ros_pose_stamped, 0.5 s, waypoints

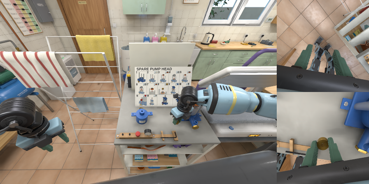R 390 -289 64, 0 0 -100, 28 -96 0, 25. L 319 297 141, 1 -1 -100, 48 -88 1, 48. Base. Head -8 40. Camera 105 -12 566, 76 -11 -64, -15 -99 0
right_pose: {position: {x: 0.3901, y: -0.2893, z: 0.0643}, orientation: {x: -0.990, y: -0.141, z: -0.001, w: 0.001}}
right_gripper: {position: 0.0246}
left_pose: {position: {x: 0.3189, y: 0.2974, z: 0.1411}, orientation: {x: 0.969, y: 0.247, z: 0.002, w: 0.004}}
left_gripper: {position: 0.0481}
base: {forward: 0.0000, left: 0.0000, turn_left: 0.000}
head: {pan: -0.148, tilt: 0.699}

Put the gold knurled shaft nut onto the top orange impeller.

right_pose: {position: {x: 0.4085, y: -0.3225, z: 0.1129}, orientation: {x: -0.795, y: -0.606, z: 0.000, w: 0.001}}
right_gripper: {position: 0.0004}
left_pose: {position: {x: 0.3188, y: 0.2973, z: 0.1411}, orientation: {x: 0.969, y: 0.247, z: 0.002, w: 0.005}}
base: {forward: 0.0000, left: 0.0001, turn_left: 0.000}
